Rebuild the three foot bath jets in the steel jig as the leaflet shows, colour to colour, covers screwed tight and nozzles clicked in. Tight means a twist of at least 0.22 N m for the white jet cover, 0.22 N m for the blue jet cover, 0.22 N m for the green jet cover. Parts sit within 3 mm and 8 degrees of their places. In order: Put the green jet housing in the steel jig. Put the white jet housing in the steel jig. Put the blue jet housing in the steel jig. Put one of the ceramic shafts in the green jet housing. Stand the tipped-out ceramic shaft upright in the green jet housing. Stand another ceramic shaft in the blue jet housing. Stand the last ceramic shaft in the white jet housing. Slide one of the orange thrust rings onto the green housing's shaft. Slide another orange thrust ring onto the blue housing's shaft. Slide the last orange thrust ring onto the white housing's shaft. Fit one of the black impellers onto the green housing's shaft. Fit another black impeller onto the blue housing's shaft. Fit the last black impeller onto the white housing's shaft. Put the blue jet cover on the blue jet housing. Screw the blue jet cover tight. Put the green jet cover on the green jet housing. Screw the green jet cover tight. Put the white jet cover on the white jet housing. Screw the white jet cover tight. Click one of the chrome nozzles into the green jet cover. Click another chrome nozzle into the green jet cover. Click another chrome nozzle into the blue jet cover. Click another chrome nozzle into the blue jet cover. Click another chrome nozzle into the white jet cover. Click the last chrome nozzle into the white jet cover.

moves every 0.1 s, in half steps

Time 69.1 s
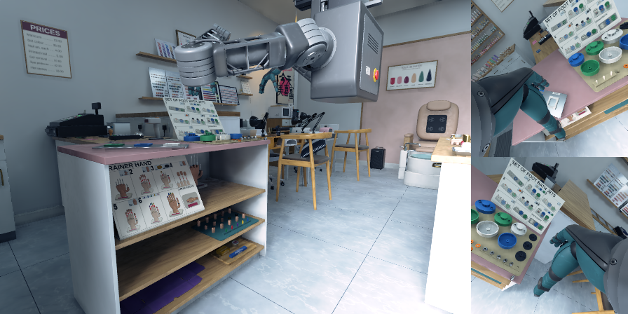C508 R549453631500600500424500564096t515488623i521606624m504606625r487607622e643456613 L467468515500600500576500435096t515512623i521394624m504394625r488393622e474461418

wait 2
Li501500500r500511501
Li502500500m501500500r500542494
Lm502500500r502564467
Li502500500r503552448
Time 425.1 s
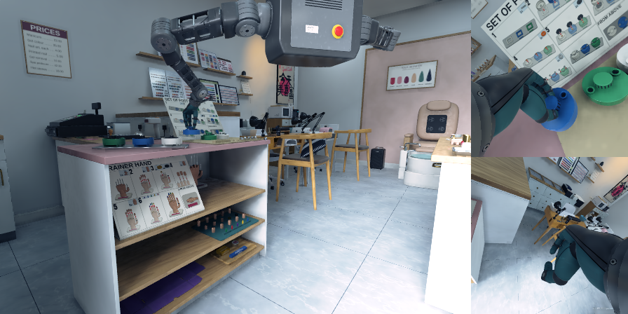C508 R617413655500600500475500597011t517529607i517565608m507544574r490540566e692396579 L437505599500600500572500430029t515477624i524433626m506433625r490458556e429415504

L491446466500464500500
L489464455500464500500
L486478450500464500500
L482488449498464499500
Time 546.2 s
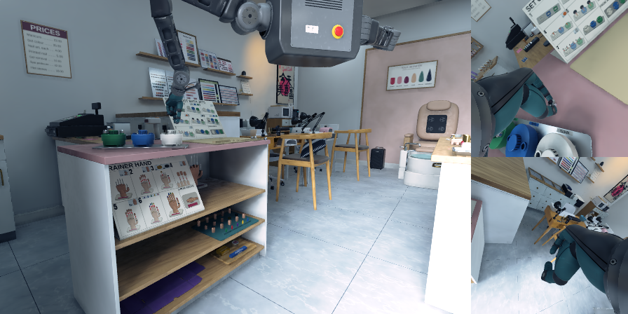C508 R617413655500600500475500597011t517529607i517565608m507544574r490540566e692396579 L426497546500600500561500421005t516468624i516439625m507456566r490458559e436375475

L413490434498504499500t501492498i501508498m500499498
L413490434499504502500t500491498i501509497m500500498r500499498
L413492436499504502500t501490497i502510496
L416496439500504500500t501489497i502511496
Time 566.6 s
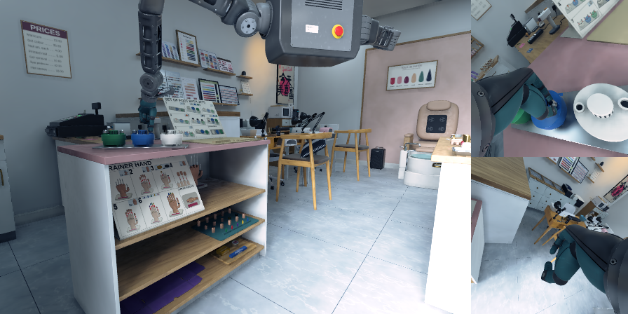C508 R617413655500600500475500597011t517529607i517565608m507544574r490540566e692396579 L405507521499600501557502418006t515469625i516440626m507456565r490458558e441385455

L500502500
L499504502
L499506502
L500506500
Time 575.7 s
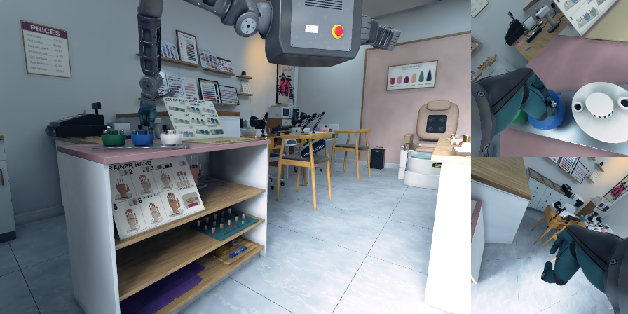C508 R617413655500600500475500597011t517529607i517565608m507544574r490540566e692396579 L405509521500600500557500418005t514470624i517444624m506455563r490458556e440386457

L497522495
L497524495
hold
hold
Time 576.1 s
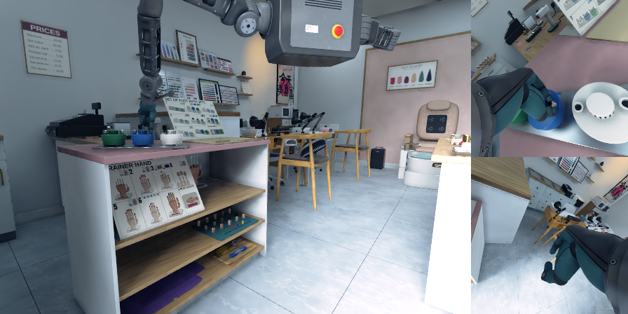C508 R617414655500600500475500597011t517529607i517565608m507544574r490540566e692396579 L405509522501600500557500418006t514470624i517445624m506455563r490457556e440386457

hold
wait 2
L500518494t504474491i503520491m500500499r500500499
L501514496t503479494i502515494
L501510496t503483496i501512496
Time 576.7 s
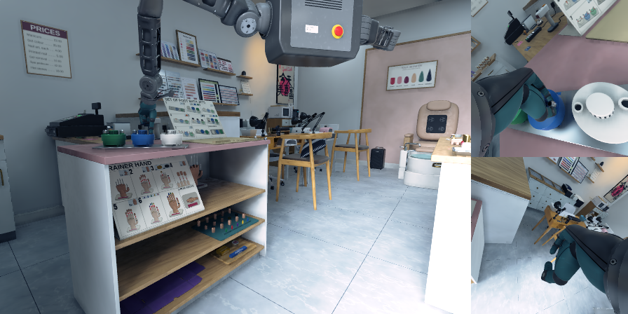C508 R617414655500600500475500597011t517529607i517565608m507544574r490540566e692396579 L405509522501600500557499418006t513470624i517444624m506455563r490457555e440386457

L501506496t503485497i501510497
L501504496t503487497i501508497
L501500498t503489498i501507498
L499496498t503490498i501507498
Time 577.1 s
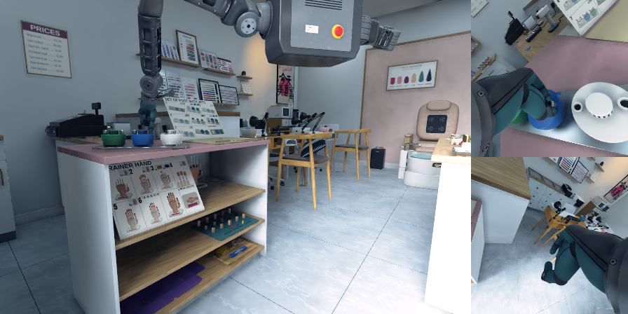C508 R617413655500600500475500597011t517529607i517565608m507544574r490540566e692396579 L406509521500600500557500418006t513470624i516443625m506455562r490457555e440386457

L496492499t503492498i501507498m500500501r500500501
Li501507498
L500496500t503493499m500500502
Li500507498r500501501
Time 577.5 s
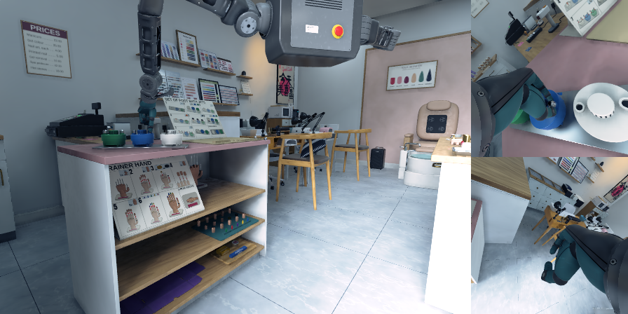C508 R617413655500600500475500597011t517529607i517565608m507544574r490540566e692396579 L405508521500600500557500418007t513470624i516442626m506455563r490457556e440385457

Lr500501502
Li501506498m500500501
Lt502494498
Lm500500501
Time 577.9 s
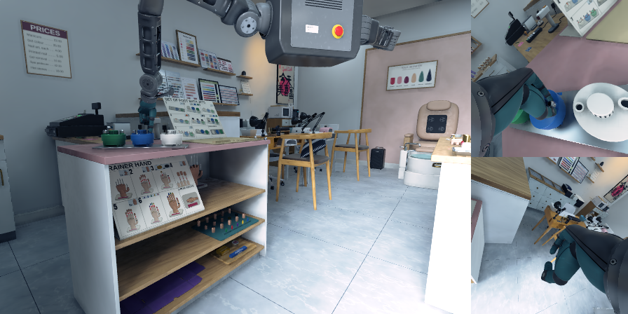C508 R617413655500600500475500597011t517529607i517565608m507544574r490540566e692396579 L405508521500600500557500418007t513470625i516441626m507455565r490458558e440385457

hold
Lt502495499i500506498
L500502500t501498499i500503499
L502504501t500501500i500499500
L502504501t500502500i500497500
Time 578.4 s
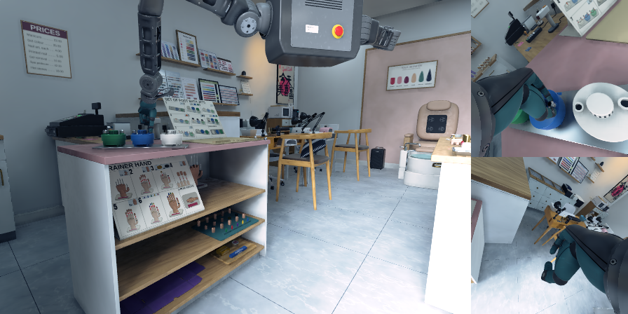C508 R617413655500600500475500597011t517529607i517565608m507544574r490540566e692396579 L405508521500600500557500418008t513471624i516441625m507455565r490458558e440385457

Lt500504500i500495500
L498490499t501507500i499490500m500500502r500501503
L498476499t502505500i499492500r500501505
L507464506t502501500m500502505r500501505
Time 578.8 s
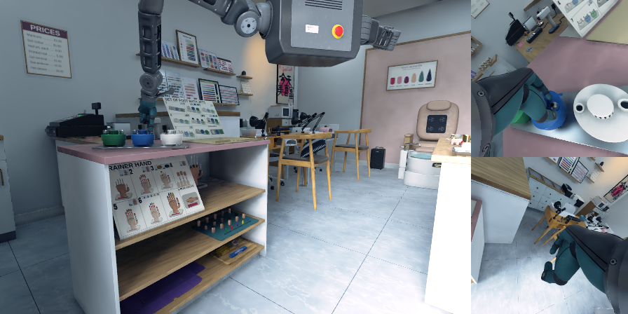C508 R617413655500600500475500597011t517529607i517565608m507544574r490540566e692396579 L405506521500600500557500418018t513477624i516433625m507455567r490459561e441383457

L519454514r500501505
L538460532t501498500m500500503e502450528
L560474551500498500500m500500502e492458546
L576488567m500500502e484476552
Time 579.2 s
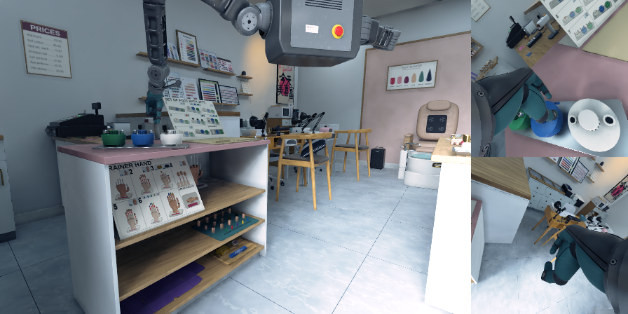C508 R617414655500600500475500597011t517529607i517565608m507544574r490540566e692396579 L413498528500600500557500418017t515476624i515431625m507457571r490460565e441374462

L583496571502498499500m500500502e480494552
L583502571502496499500m500500502e476512545
L584506569500496500500m500500502
L586508570500496500500m500500502
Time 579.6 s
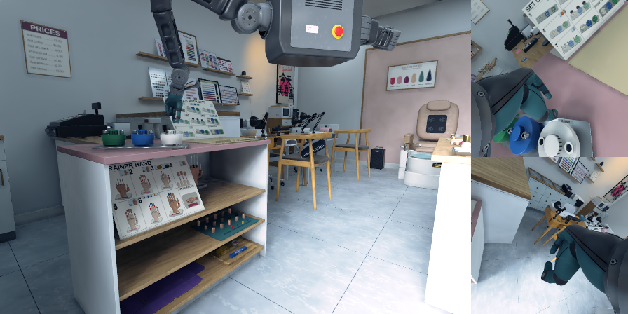C508 R617413655500600500475500597011t517529607i517565608m507544574r490540566e692396579 L431497543500600500559500419017t515475624i515431625m507457573r490460565e436375472

L586508570
L583506571500496500500
L583506571500496500500
L584508569500496500500
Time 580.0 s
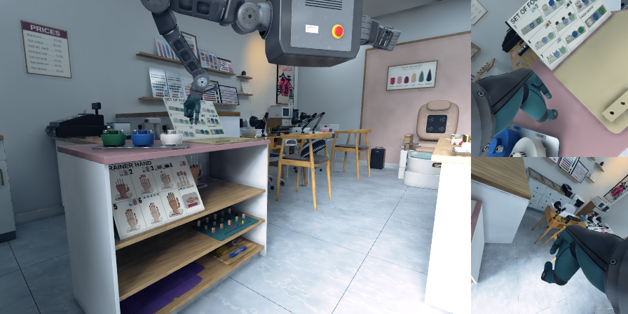C508 R617413655500600500475500597011t517529607i517565608m507544574r490540566e692396579 L450499558500600500561500421017t515475624i515431625m507457574r490460565e430392478

L584506569500496500500
L583506571500496500500
L583508571500496500500
L583508571500496500500
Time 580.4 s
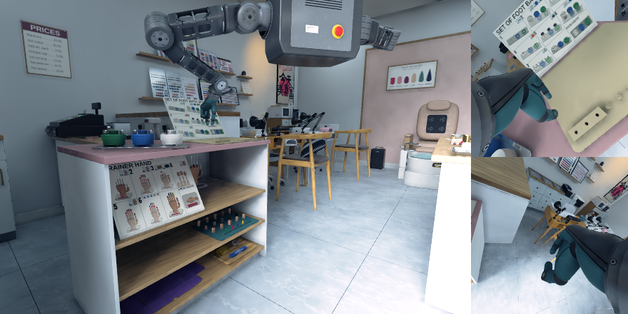C508 R617413655500600500475500597011t517529607i517565608m507544574r490540566e692396579 L468500574500600500564500423017t515475624i515431625m507457574r490460565e430421487

L586506570500496500500
L586506570500496500500
L586508570500496500500
L585508572500496500500e562582586
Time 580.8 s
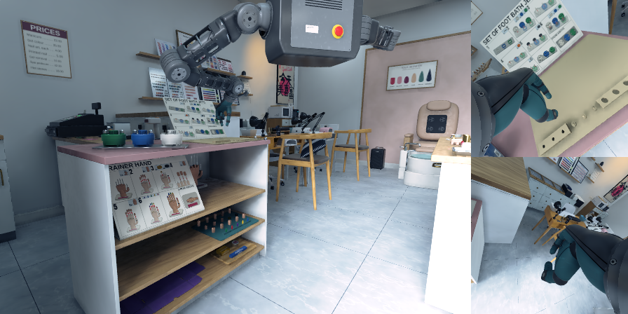C508 R617413655500600500475500597011t517529607i517565608m507544574r490540566e692396579 L487502589500600499566500425017t515475624i515431625m507457574r490460565e441447503

L583506571502496501500e565566589
L584506569502496501500e570556586
L584506569e575546583
L584506569500498500500e578534580
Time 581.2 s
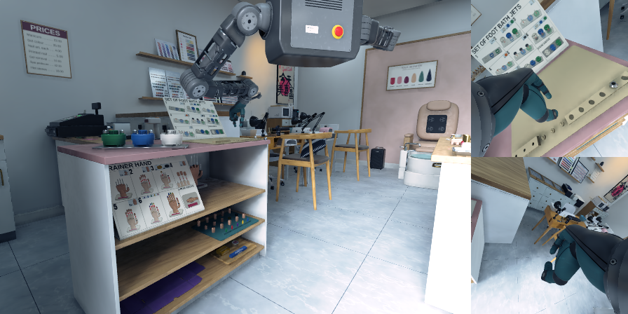C508 R617413655500600500475500597011t517529607i517565608m507544574r490540566e692396579 L505503604500600500568500427017t515475624i515431625m507457574r490460565e457460522

L584508569e579524576
L579512563500498500500e576516567
L570516559501498498500e573510557
L560520549501498498500e563506546
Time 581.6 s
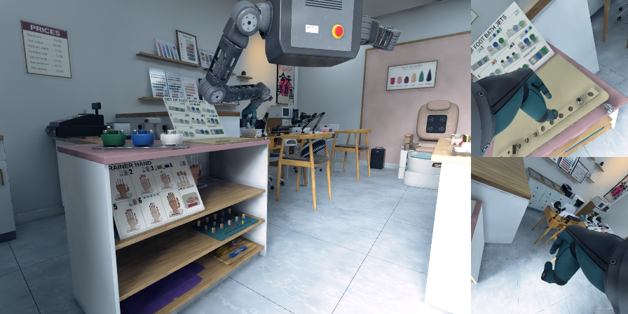C508 R617413655500600500475500597011t517529607i517565608m507544574r490540566e692396579 L522506619500600499569500428017t515475624i515431625m507457574r490460565e474464537

L551524540e554504537
L535528529502498501500
L520534516
L510530507
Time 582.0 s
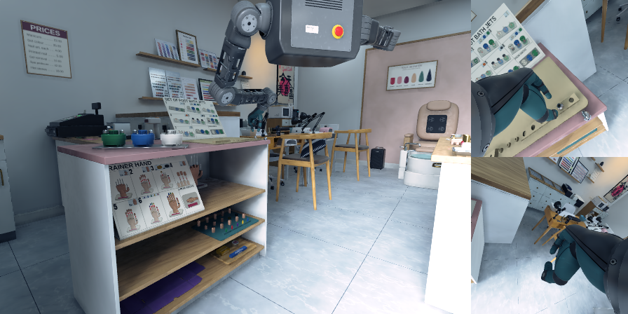C508 R617413655500600500475500597011t517529607i517565608m507544574r490540566e692396579 L530512626500600500570500429017t515475624i515431625m507457574r490460565e483465543

L504522501
L500514500
hold
hold
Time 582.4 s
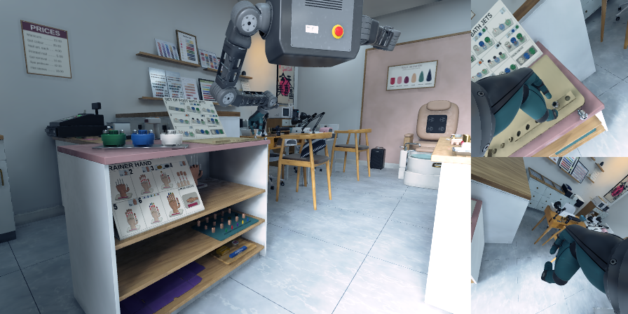C508 R617413655500600500475500597011t517529607i517565608m507544574r490540566e692396579 L531515626500600500570500429017t515475624i515431625m507457574r490460565e485466542

hold
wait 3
L498498501
hold
hold
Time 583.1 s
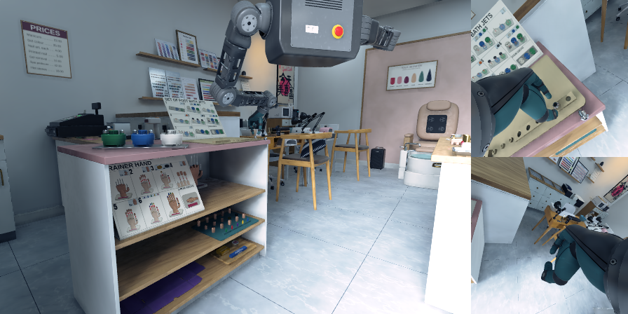C508 R617413655500600500475500597011t517529607i517565608m507544574r490540566e692396579 L530515626500600500570500429017t515475624i515431625m507457574r490460565e484466542

hold
L496506505
L495514509
L496520507
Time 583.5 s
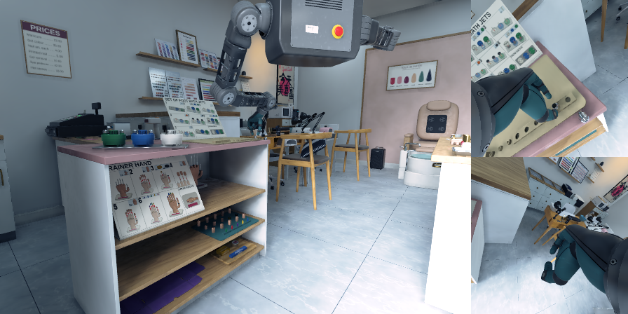C508 R617413655500600500475500597011t517529607i517565608m507544574r490540566e692396579 L530517627500600500570500429017t515475624i515431625m507457574r490460565e485466542

L499524502
L500522500
L500516500
hold
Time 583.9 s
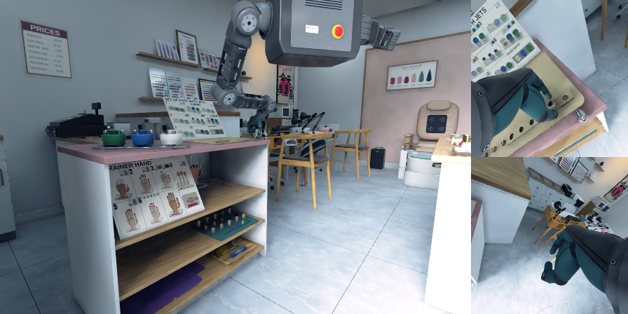C508 R617413655500600500475500597011t517529607i517565608m507544574r490540566e692396579 L529521627500600500570500429017t515475624i515431625m507457574r490460565e486466542

hold
hold
Lt500495500i500505500
hold
Lt500495500i500505500
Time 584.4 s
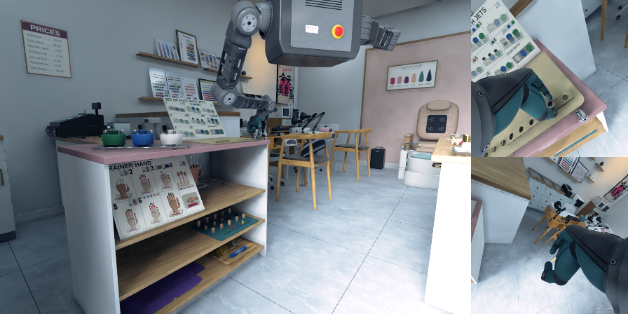C508 R617413655500600500475500597011t517529607i517565608m507544574r490540566e692396579 L530521627500600500570500429011t515471624i515435626m507457574r490460565e486466542

Lt500496500i500505500
Lt500496500i500505500
Lt500501500i500505500
Li501506500
